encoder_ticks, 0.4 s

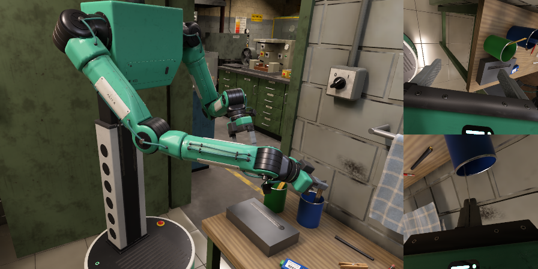R joints 38 -12 -14 52 48 -43 -48, 790 109 155, 54 72 -44, -75 65 13, 0. L joints 4 26 -27 126 18 -87 107, 478 169 155, 45 -17 -88, 82 -31 48, 110. Torso joints 801. Base. Camera 973 -672 578, -61 71 -35, 75 66 3
2476,1908,1888,2634,2594,1562,1499,0,2091,2344,1745,3485,2257,1054,3270,110,801,0,0,2048

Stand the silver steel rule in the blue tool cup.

2480,1906,1893,2588,2626,1589,1449,0,2091,2344,1745,3484,2257,1054,3270,110,801,0,0,2048
